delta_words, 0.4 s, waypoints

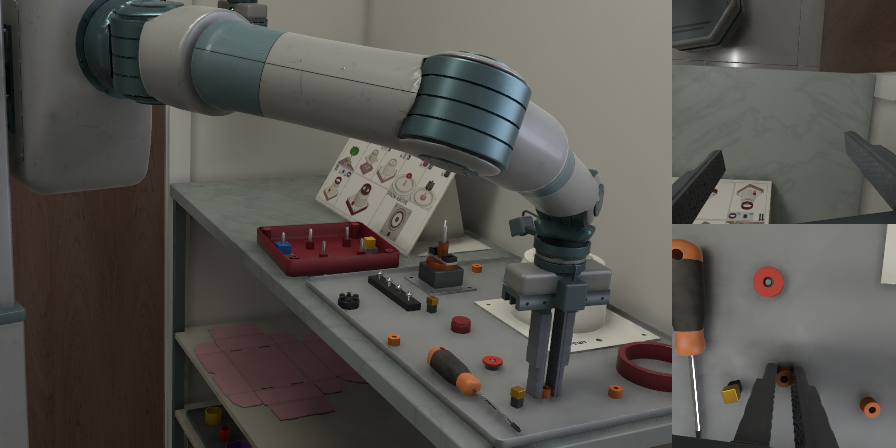R 302 535 1116, 0 100 0, 95 0 30, 16. L -188 286 1992, 0 100 0, -59 0 81, 128. Base. Camera 554, 2 28 96, 100 -5 0

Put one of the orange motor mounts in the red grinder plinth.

R left 10 up 30 away 30 tipaway 0 close 3 L down 1 B500500500
